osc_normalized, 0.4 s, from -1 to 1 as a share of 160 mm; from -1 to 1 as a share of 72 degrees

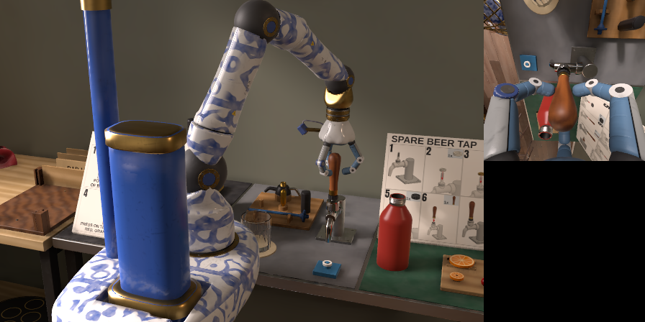R 414 -215 214, 0 0 -100, 90 -43 0, 32, tips 0 -24 132, 19 11 132, -21 13 132. Base. Camera -1066 -548 786, 87 35 -34, 37 -93 -1

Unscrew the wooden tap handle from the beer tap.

[0.000, 0.001, -0.006, -0.004, 0.005, -0.638, 0.54, 0.000, 0.000, 0.000, 0.018, 0.007, 0.001, 0.000, 0.000, 0.000, 0.000, 0.000, 0.000]
